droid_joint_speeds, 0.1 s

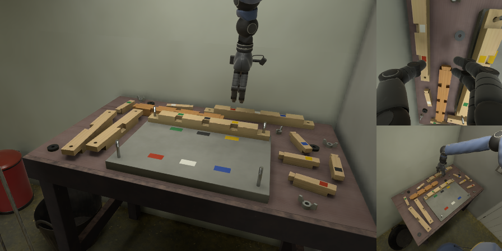R joints 96 47 -125 76 -55 7 -56, 892 -510 147, 13 0 -99, -99 2 -13, 62, tips 0 -43 177, 15 42 178, -15 42 178. Torso joints 914. Base. Camera -142 -558 499, 87 22 -45, 26 -97 3

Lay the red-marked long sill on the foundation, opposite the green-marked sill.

[-0.23, -0.14, 0.02, -0.60, 0.23, 0.20, -0.34, 0.59, 0.000, 0.000, 0.000, 0.000, 0.000, 0.000, 0.000, 0.000, 0.000, 0.037, 0.000, 0.000, 0.00]
